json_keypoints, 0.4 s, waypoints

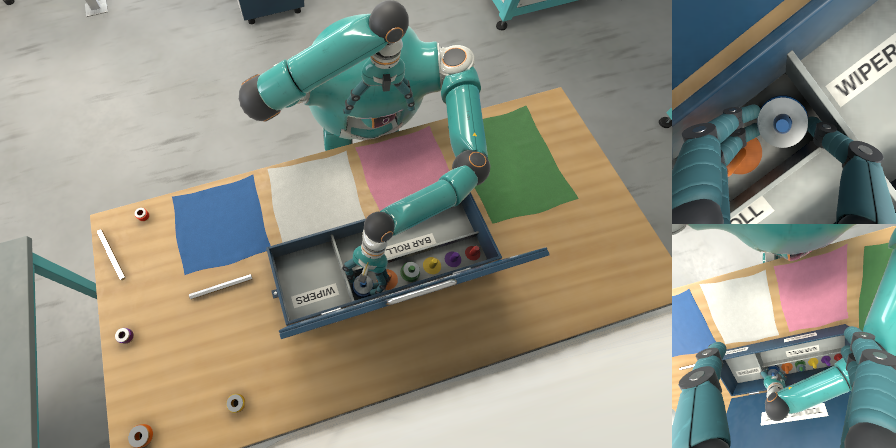R 303 -27 369, 0 0 -100, 0 100 0, 126, tips 0 -75 146, 12 74 147, -12 74 147. L 633 -98 36, 31 -17 -94, -50 -87 -1, 47, tips 0 32 145, 12 -33 146, -12 -32 147. Base. Camera 931 -187 1180, -39 3 -92, 12 99 -2
{"right": {"points": [303.3, -26.9, 489.5, 303.3, -99.9, 369.5, 303.3, 46.2, 369.5], "thumb": [0.0, -74.9, 145.6], "index": [11.5, 73.6, 146.7], "middle": [-11.5, 73.6, 146.7]}, "left": {"points": [596.2, -78.4, 148.2, 616.4, -127.6, 35.5, 650.0, -69.2, 36.1], "thumb": [0.0, 31.8, 145.1], "index": [11.5, -33.4, 146.3], "middle": [-11.5, -32.1, 146.5]}, "base": [0.0, 0.0, 0.000]}

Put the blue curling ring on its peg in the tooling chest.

{"right": {"points": [303.0, -26.9, 489.6, 303.0, -99.9, 369.5, 303.0, 46.2, 369.6]}, "left": {"points": [595.9, -78.3, 149.4, 615.4, -129.0, 36.7, 650.6, -67.8, 37.3], "thumb": [0.0, 33.9, 145.1], "index": [11.5, -36.1, 146.4], "middle": [-11.5, -34.8, 146.6]}, "base": [0.0, -0.1, 0.000]}
